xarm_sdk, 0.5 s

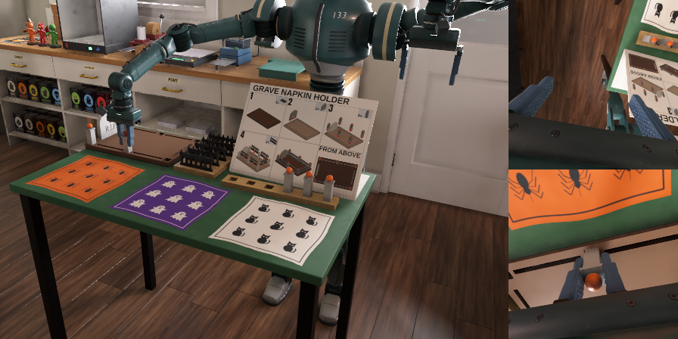R 471 -547 55, -1 -1 -100, 1 -100 1, 25. L 374 371 373, 0 0 -100, 0 -100 0, 110. Base. Camera 1599 457 634, -82 -38 -42, -43 90 2
right.set_servo_cartesian([470.9, -547.1, 55.1, 179.6, 0.5, 0.7])
right.set_gripper_position(192)
left.set_servo_cartesian([373.6, 371.4, 373.4, -180.0, 0.0, 0.1])
left.set_gripper_position(850)
base.move(0.0, 0.0, 0.0)

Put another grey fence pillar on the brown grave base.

right.set_servo_cartesian([471.0, -547.0, 55.4, 179.7, 0.7, 0.7])
right.set_gripper_position(339)
left.set_servo_cartesian([374.0, 371.0, 373.4, -180.0, 0.0, 0.1])
